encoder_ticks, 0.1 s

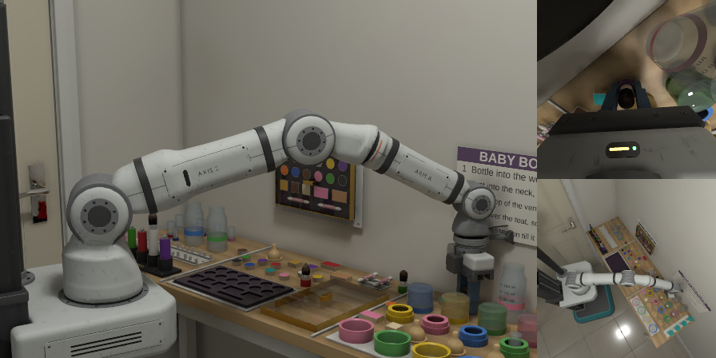R joints 19 67 50 0 63 -5, 750 -234 14, 0 1 -100, -23 -97 0, 27. Torso joints 527. Base. Camera -371 -1378 613, 48 85 -21, 87 -50 0
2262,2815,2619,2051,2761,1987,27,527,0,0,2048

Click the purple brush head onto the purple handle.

2262,2805,2621,2051,2769,1987,18,527,0,0,2048
